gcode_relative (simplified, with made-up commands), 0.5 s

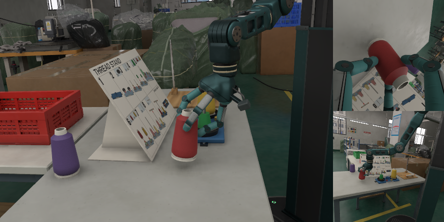R 534 93 855, 62 -18 -77, 74 -22 64, 55, tips 0 -33 151, 32 19 152, -32 18 152. Base. Camera 941 764 1145, -43 -85 -30, -88 47 -6

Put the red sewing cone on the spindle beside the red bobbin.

G91 G1 X-9.2 Y-6.6 Z13.2 A-0.1 B-1.3 C3.4 S39.8
M100 (thumb) 0.0 -3.6 1.3
M100 (index) 5.5 5.5 3.0
M100 (middle) -5.8 5.4 2.9
